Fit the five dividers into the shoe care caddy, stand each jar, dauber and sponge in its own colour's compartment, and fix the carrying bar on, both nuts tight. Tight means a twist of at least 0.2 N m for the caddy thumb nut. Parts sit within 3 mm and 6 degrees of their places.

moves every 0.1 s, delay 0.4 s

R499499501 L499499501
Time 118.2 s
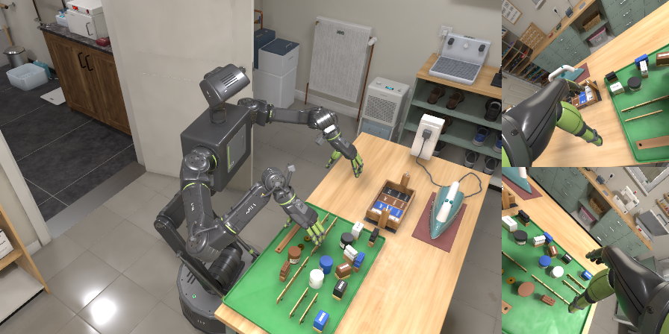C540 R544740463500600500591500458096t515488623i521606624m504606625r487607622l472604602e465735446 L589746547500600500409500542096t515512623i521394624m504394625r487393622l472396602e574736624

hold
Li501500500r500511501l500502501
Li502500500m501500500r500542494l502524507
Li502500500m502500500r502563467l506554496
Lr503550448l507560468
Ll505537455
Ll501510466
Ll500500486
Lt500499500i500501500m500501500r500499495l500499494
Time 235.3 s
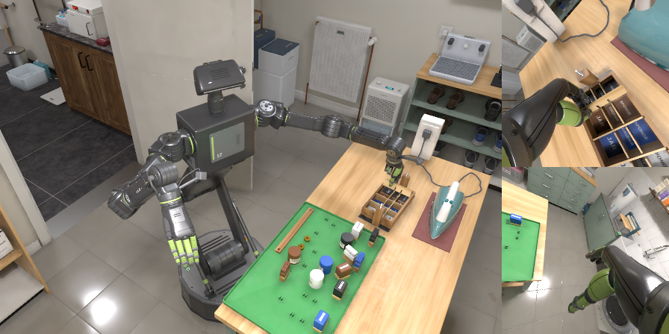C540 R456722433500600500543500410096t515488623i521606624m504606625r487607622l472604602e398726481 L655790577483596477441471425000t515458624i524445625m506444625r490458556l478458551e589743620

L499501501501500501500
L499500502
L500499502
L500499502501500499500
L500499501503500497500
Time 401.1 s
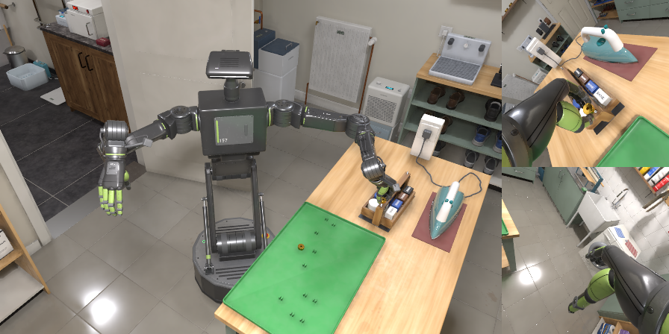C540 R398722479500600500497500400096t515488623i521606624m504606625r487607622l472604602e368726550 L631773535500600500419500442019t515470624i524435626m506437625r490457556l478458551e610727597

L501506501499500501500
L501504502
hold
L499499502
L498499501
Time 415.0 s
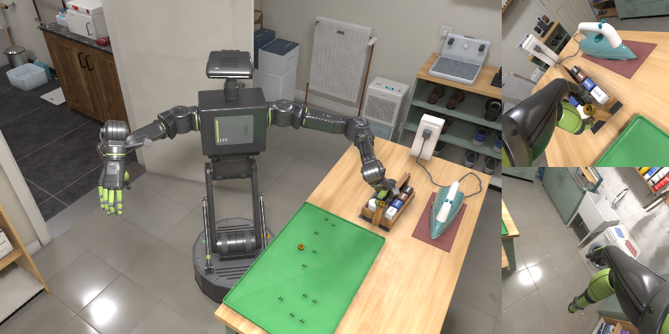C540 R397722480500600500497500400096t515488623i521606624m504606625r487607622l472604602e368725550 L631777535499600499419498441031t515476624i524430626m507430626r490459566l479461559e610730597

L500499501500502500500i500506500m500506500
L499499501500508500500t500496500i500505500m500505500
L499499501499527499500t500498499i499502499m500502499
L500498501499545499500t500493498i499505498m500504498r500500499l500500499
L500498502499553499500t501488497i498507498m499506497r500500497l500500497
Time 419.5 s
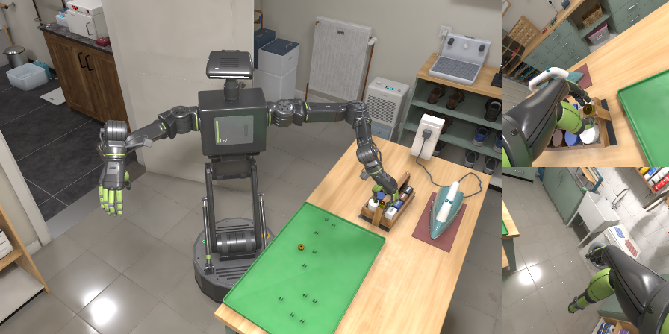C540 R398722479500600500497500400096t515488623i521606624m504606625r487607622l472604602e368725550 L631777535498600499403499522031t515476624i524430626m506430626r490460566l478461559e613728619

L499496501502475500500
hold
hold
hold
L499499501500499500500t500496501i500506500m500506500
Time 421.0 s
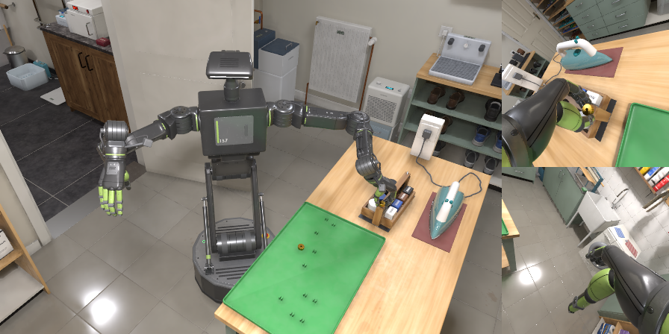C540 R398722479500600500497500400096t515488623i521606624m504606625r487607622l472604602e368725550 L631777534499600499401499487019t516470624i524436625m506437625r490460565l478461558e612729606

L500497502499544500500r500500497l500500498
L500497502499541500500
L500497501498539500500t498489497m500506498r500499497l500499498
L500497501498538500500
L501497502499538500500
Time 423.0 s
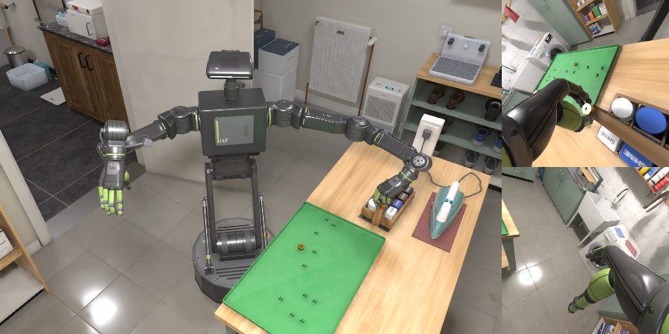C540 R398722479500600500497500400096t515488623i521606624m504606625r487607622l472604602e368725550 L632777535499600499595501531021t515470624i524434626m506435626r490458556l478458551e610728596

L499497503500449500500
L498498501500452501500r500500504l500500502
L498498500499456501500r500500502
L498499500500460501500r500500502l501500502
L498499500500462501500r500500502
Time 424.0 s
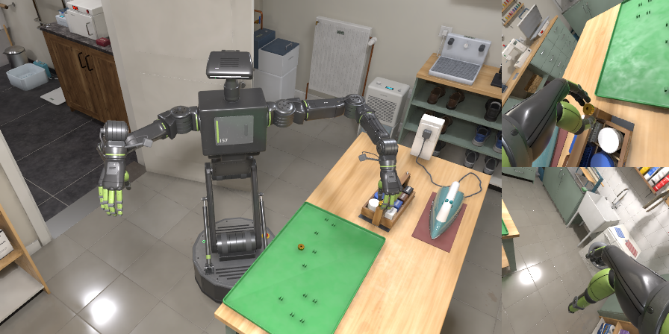C540 R398722479500600500497500400096t515488623i521606624m504606625r487607622l472604602e368725550 L631778535499600500472499596031t515476624i523430626m506430626r490460566l478460558e612724633

L499499500501450500500l501501501
L499499500501447501500e502507456
L499500500501445501500
L499500500502445501500
L499501501502445501500e492505448
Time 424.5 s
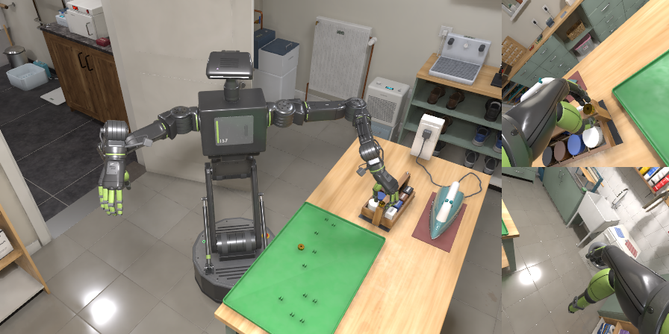C540 R398722479500600500497500400096t515488623i521606624m504606625r487607622l472604602e368725550 L631777535498600499415499552031t515476624i523430626m506430626r490460566l478460559e613726628

L498500501502451501500
L498498502502472501500
hold
hold
hold
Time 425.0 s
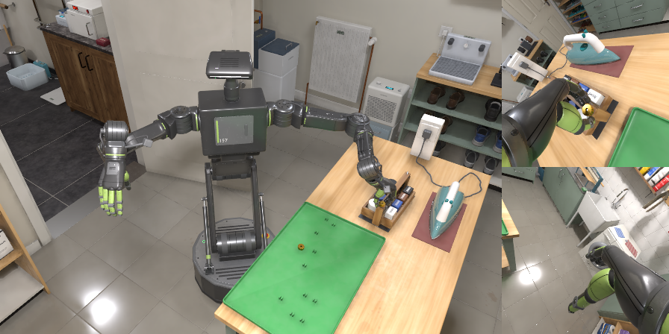C540 R398722479500600500497500400096t515488623i521606624m504606625r487607622l472604602e368725550 L631777534499600498411499455031t515476624i523430626m506430626r490460566l479461560e612729603

hold
L499499500500500500500t500498500i500503500m500503500
L500499500t500496500i500506500m500506500
L500499501500502500500t500496500i500506500
L499499501500508500500t500496500i500506499m500506499
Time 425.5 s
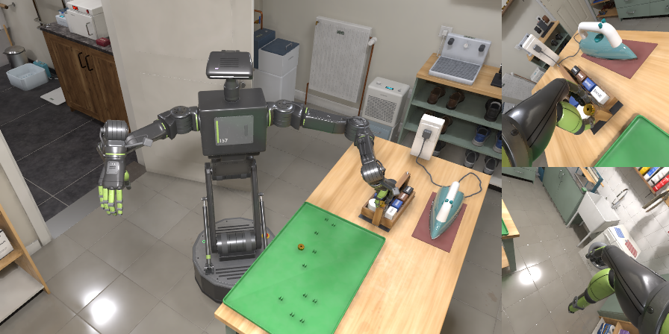C540 R397722480500600500497500400096t515488623i521606624m504606625r487607622l472604602e368725550 L631777535499600500419499442031t515476624i523430626m506430626r490460566l479461560e610730597

L500499501499527499500t500496500i500502499m500505499
L500498501498545499500t499500500m500501500
L499498502499553499500t500495498i500504499m500502499r500500499l500500499
L499498502499555499500t500489497i499507499m500504498r500500497l500500497
L499498502499554499500t501486496i499508498m500505497l501500497
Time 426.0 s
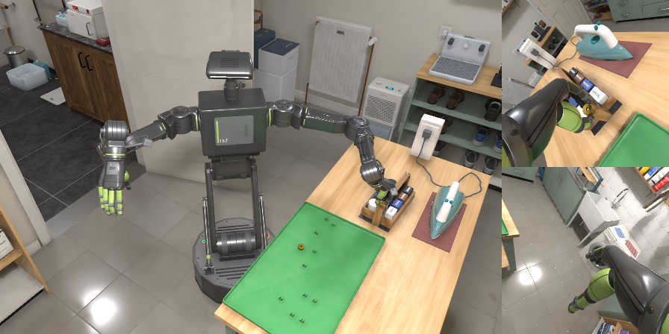C540 R398722479500600500497500400096t515488623i521606624m504606625r487607622l472604602e368725550 L631777534499600500413499451021t516472624i524436626m506436625r490460566l479461560e610730598

L500497501499553500500m500505498r500500497
L500497501499549500500i499510497m500506498r500500497l501499497
L500497501498545500500
L499497502498541500500r500500497l500500498
L499497502499539500500r500499497l500500498
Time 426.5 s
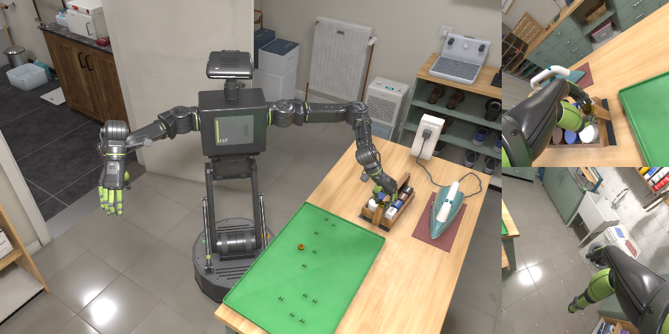C540 R398722479500600500497500400096t515488623i521606624m504606625r487607622l472604602e368725550 L631778535499600501417498556018t516470624i524436626m506437625r490460563l479461557e613726626

L500497501499538500500
L500497501499538500500
L499497501499538500500r500499498l500499499
L499497501499539500500
L500497501499543500500
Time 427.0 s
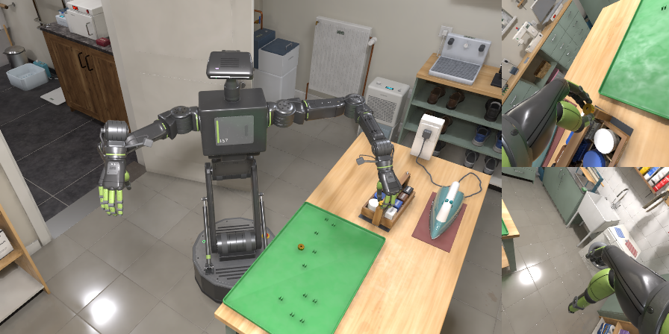C540 R398722479500600500497500400096t515488623i521606624m504606625r487607622l472604602e368725550 L631778535499600501475499597017t516469624i525436626m506437625r490459559l479460553e612724633

L499497501499548501500r499499499l500499499
L499498501499552501500e498506444
L499498501499554500500
L499498501499543499500
L498498502500526500500t501489497r500499499
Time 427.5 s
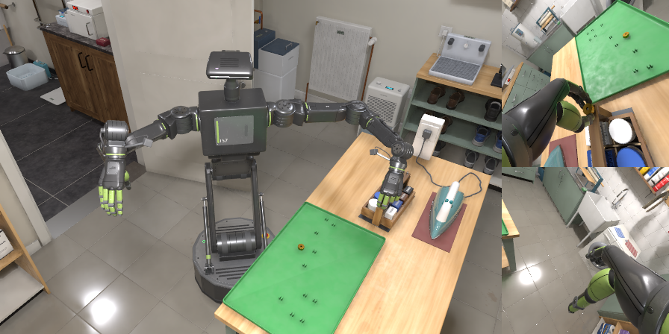C540 R398722479500600500497500400096t515488623i521606624m504606625r487607622l472604602e368725550 L631778535499600500558501581017t516469624i525436626m506437625r490458557l478459552e613728619

L498498502501513500500t500495499i499504499m500503499
L499499502t501500500i500499500m500499500r500501500
L499498502500496500500t500502500i500497500m500497500r500501500
L499498502500487500500t500504500i500495500m500496500
L500498502501473500500t500505500i500494500m500494500r500501502l500501502
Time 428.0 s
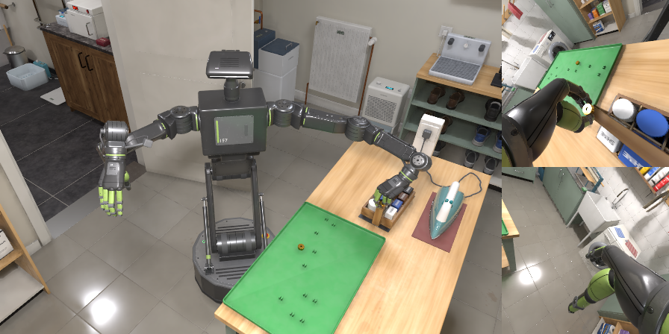C540 R398722479500600500497500400096t515488623i521606624m504606625r487607622l472604602e368725550 L631777534498600499596502529018t515470624i525437626m506437625r490457556l478458551e610729595

L500498502501457500500i499496500r500501506l500501503
L499498502500449500500r500501506l501503504
L498497501500449501500i499500500r500500503l501501505
L498497500500452501500r500500502
L498498500499456501500r500500502l500500503e499495533
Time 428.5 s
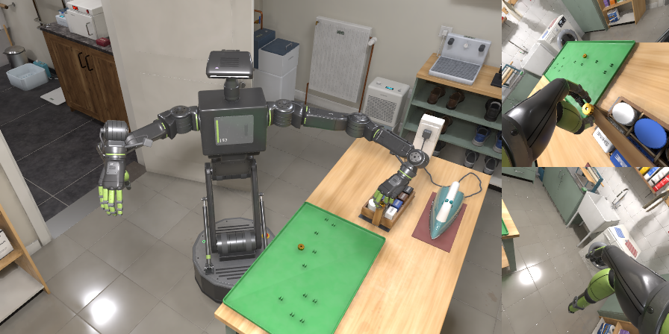C540 R398722479500600500497500400096t515488623i521606624m504606625r487607622l472604602e368725550 L632778535499600500583501556029t515475624i525430626m506431626r490459557l478459552e612729603

L498499500499459500500
L498498501500461500500r500500502l500500502
L498497501500462501500r500500502
L498499500500462501500
L499499500500460501500
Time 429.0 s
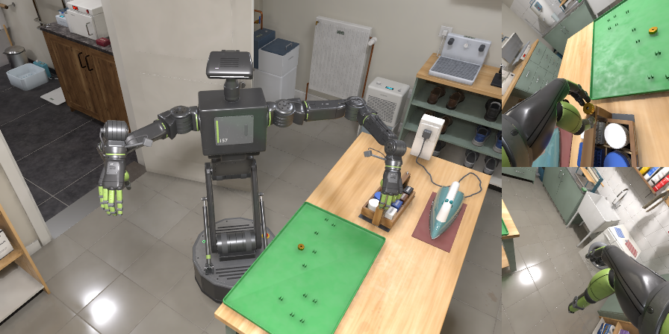C540 R398722479500600500497500400096t515488623i521606624m504606625r487607622l472604602e368726550 L631778535499600500500500600031t515476624i524430626m506430626r490459564l478461558e613725632

L499499500500458500500
L499499500500455500500
L499499500501450501500
L499499500501447501500
L499500500501446501500
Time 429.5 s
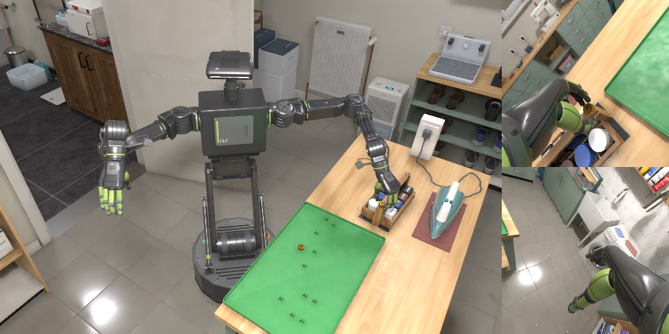C540 R398722479500600500497500400096t515488623i521606624m504606625r487607622l472604602e368725550 L631778535498600500438499578031t515476624i524430626m506430626r490459565l478461560e612724632

L499500501502445501500
L499500501502445501500e492498447
L498500501502451501500
L499497501501472501500
L498500502501492501500
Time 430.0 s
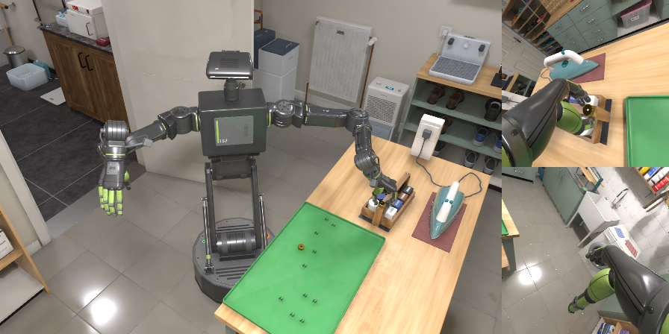C540 R398722479500600500497500400096t515488623i521606624m504606625r487607622l472604602e368726550 L631777534499600498401498483031t515476624i524430626m506430626r490459566l478461560e612732608

hold
hold
Lt500493501i500506500m501506500
Lt500491501
L499499500500502500500t500496500i500506500m500506500
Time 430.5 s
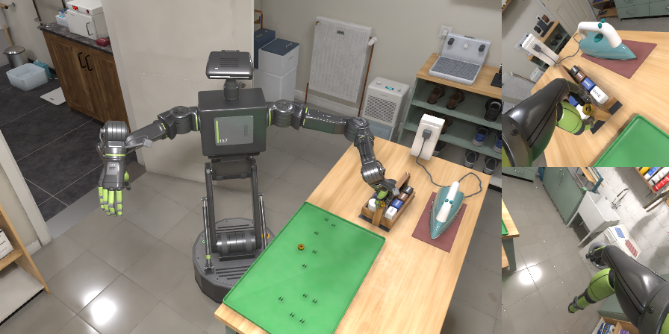C540 R397722479500600500497500400096t515488623i521606624m504606625r487607622l472604602e368725550 L631777534499600499419498441031t515476624i524430626m506430626r490459566l478461560e610731597

L500499501500508500500t500499499i500502499m500501499
L500499502500527500500t500494498i499504499m500503499l501500499
L500499502499545499500t501488497i499506498m500504498r500500497l501500497
L500498502498553499500t501485496i499508498m499506498
L500497502499554499500r500500497l501500497
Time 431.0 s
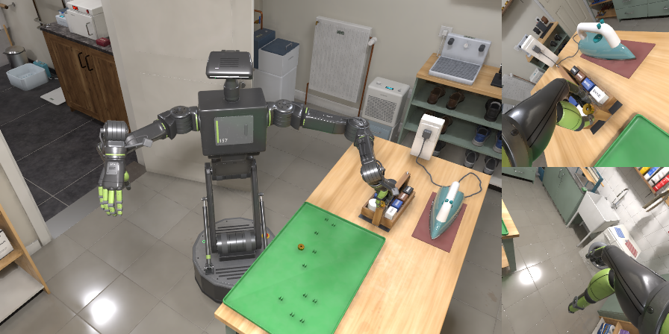C540 R397722479500600500497500400096t515488623i521606624m504606625r487607622l472604602e368725550 L631777534499600499416499446021t515471625i524435626m506436626r490459566l478461560e610730598

L500497502499554499500m500506498r500500497l501500498
L500497502499554499500i499508498l500500498
L500497501498549499500r500500497l500500498
L500497501498545500500t499487496l500500498e498496524
L500497501499542500500r500499497l500499498
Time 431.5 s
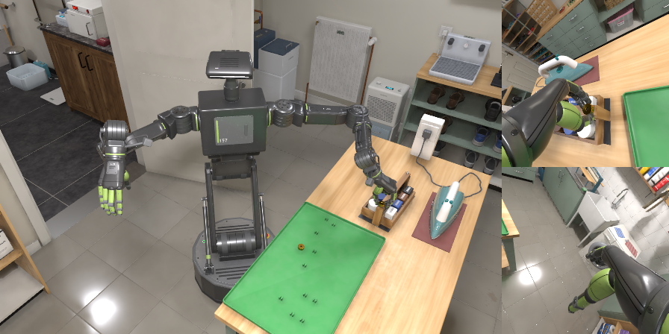C540 R397722479500600500496500400096t515488623i521606624m504606625r487607622l472604602e368725550 L631778535498600500407498538018t516469624i524436625m506437625r490460562l479461556e613727622

L500497501499540500500
L500497501498538500500
L500497501498537500500r500499498l500499498
L500497501499538500500
L500497501499539500500
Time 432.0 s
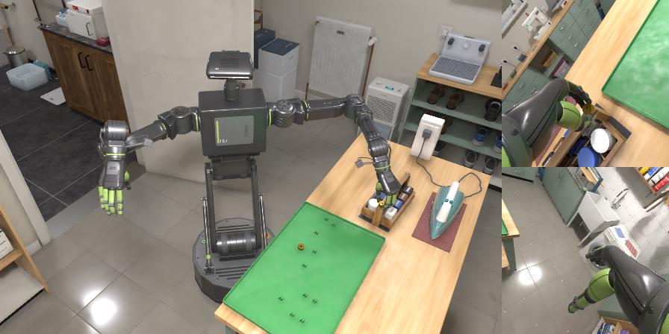C540 R398722479500600500497500400096t515488623i521606624m504606625r487607622l472604602e368726550 L631778535499600501461498592018t516469624i524435626m506436625r490459558l479460553e612724633

L500497501498543500500
L500497501499548500500e502506456
L499498500499552500500
L499498500499554499500
L498498501499544499500e490501443
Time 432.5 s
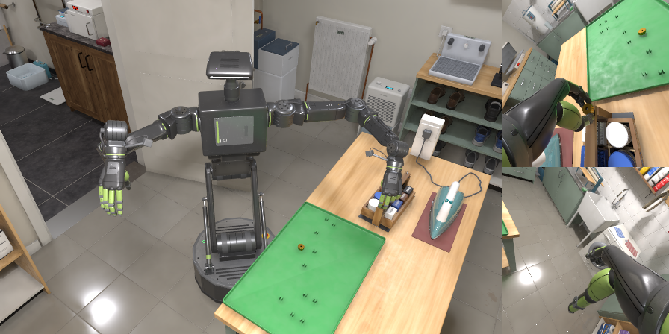C540 R398722479500600500497500400096t515488623i521606624m504606625r487607622l472604602e368726550 L631778535499600500541500591018t516468624i524435626m506436625r490458556l478459551e613727624

L498498501500526500500t499489497r499499500
L499498501500513500500t500494499i499504499m500503499r500499500
Lt501500500i500499500m500499500r500501500
L499498502501496499500t501502500i500497500m500497500r500501500
L499498502501487500500t500503500i500495500m500495500
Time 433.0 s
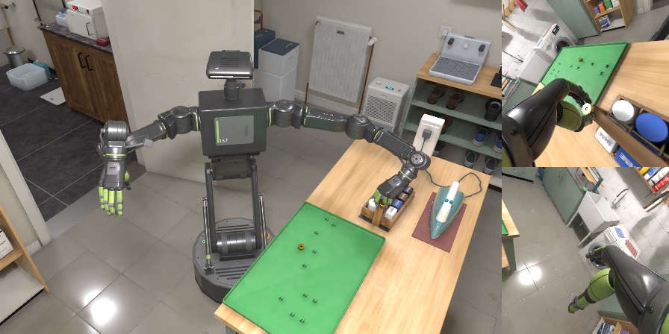C540 R398722479500600500497500400096t515488623i521606624m504606625r487607622l472604602e368726550 L632778534499600499595502532018t515469624i524436626m506436625r490458556l478459551e610728597

L499498502501473500500t500505500i500494500m500494500r500501502l500501501
L500498501501457500500t500505500i500497500m500496500r500501504l500501503
L499498502500449501500m500499500r500501507l501502506
L498497502500449501500
L498497501500452501500r500500504
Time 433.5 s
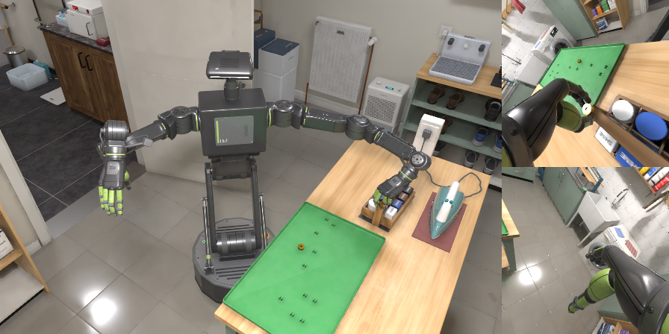C540 R398722479500600500497500400096t515488623i521606624m504606625r487607622l472604602e368725550 L632778535499600500588501548027t515473624i524430626m506431625r490459556l478459551e612728603

L498498500499456500500r500500502l500500502
L498499500500459500500i500501500r500500502l500500502
L498499501500461501500r500500502
L498498501500462501500l500500501
L499498501500463500500l500500501
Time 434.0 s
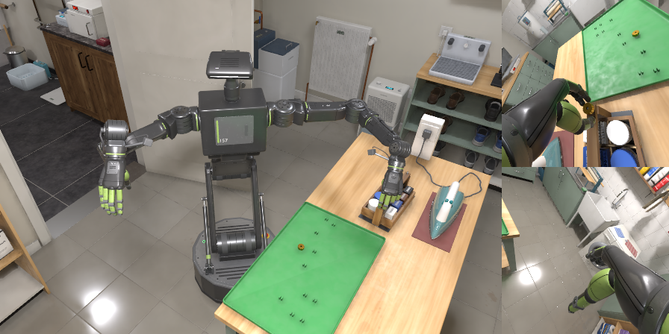C540 R398722480500600500497500400096t515488623i521606624m504606625r487607622l472604602e368725550 L631778535499600501523500597031t515476624i524429626m506430625r490460564l479461557e613726626

L499499500500461500500
L499499500500457500500
L499499500500455501500
L499499500501451501500
L499500500502447501500
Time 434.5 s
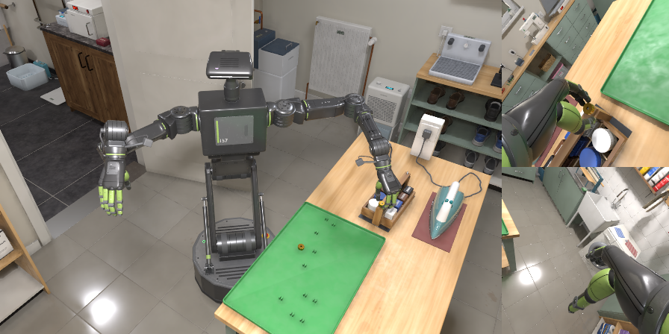C540 R398722479500600500497500400096t515488623i521606624m504606625r487607622l472604602e368725550 L631778535498600500445499584031t515476624i524430626m506430625r490460566l478461559e612724633

L499500500501445501500
L499500501502444501500
L499500501502444501500e492500447
L498500501502452501500
L499497501502473500500
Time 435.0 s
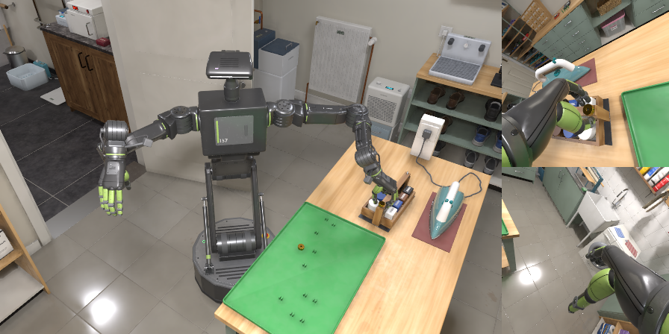C540 R398722479500600500497500400096t515488623i521606624m504606625r487607622l472604602e368725550 L631778534498600498400498504031t515476624i524430626m506430625r490460566l478461560e613729614

hold
L499498502500499500500
hold
hold
Lt500495500i500506500m500505500
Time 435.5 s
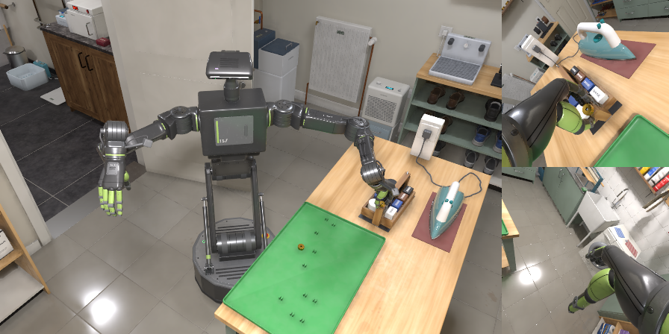C540 R397722479500600500497500400096t515488623i521606624m504606625r487607622l472604602e368725550 L631778534499600500419499442031t515476624i524430626m506430625r490460566l478461560e610730597

L500500500
L500499501500502500500i500507500m500505500
L500499501500508500500t499496500i499505500m500505500
L500498502499527500500t500498499i499503499m500501499
L499498502499545499500t500493498i499505498m500502498r500500499l501500499
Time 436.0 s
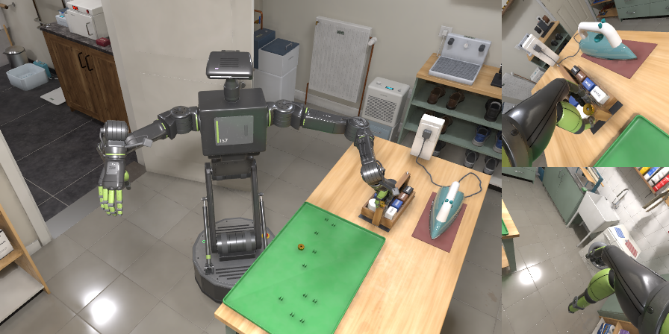C540 R397722479500600500497500400096t515488623i521606624m504606625r487607622l472604602e368725550 L631778534499600499419499441023t516473624i524435626m506434626r490460566l478461560e610730597

L499498502499553499500t501488496i499507497m500504497r500500497l501500497
L499498502499554499500t500487496i499508497m500505498
L500498502499554499500r500500497l501500497
L500497501499554499500r500500497l501500497
L500497501499550500500r500500497
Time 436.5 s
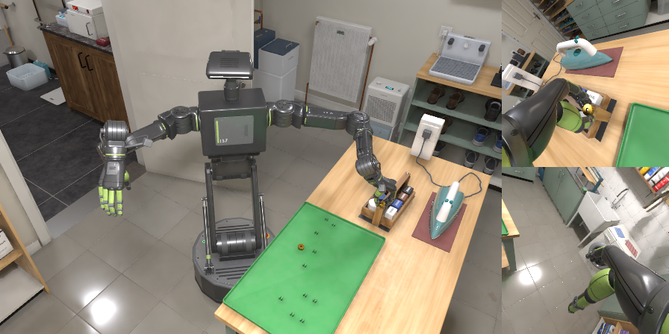C540 R398722479500600500497500400096t515488623i521606624m504606625r487607622l472604602e368725550 L631778534499600500400499497019t516470624i524437626m506437624r490460565l479461558e613728612

L500497502498545500500r500500497l500500498
L500497502498541500500
L500497502499539500500t500489497m500505498r500499497l500499498
L500497501499538500500
L500497501499537500500
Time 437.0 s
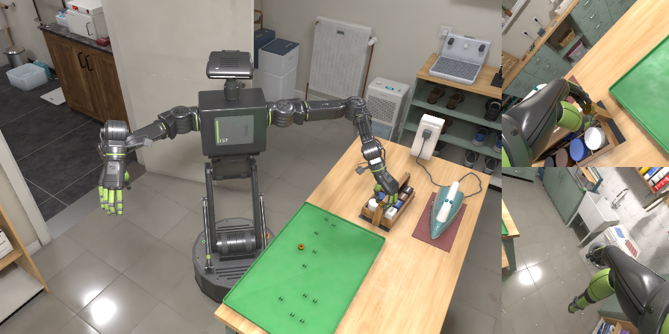C540 R398722479500600500497500400096t515488623i521606624m504606625r487607622l472604602e368725550 L631778535499600501441499581018t516469623i524436625m506437624r491460560l479461554e613724632

L500497501499538500500i498509497r499499499l500499499
L500497501498539500500
L500497501498543500500
L500497501499548500500m499506498r500499499l500499499
L500498501499552500500
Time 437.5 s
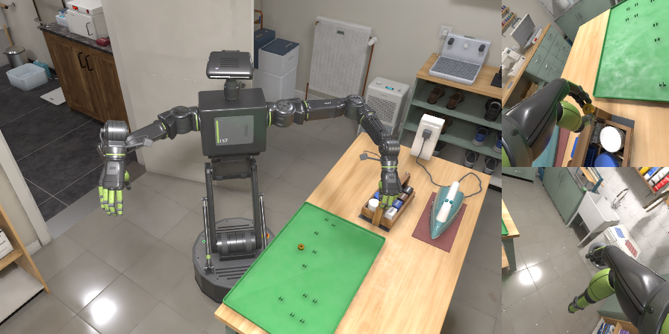C540 R398722479500600500497500400096t515488623i521606624m504606625r487607622l472604602e368725550 L631778535499600501503499600018t516469623i524436625m506437624r491459557l479460552e612724632

L499498501499554500500
L499498501500544500500e489498440
L498498501501526500500t499491498i499510498r500499500
L499498502501513500500t500495499i500504499m500502499
Lt500499500i500499500m500499500r500501500
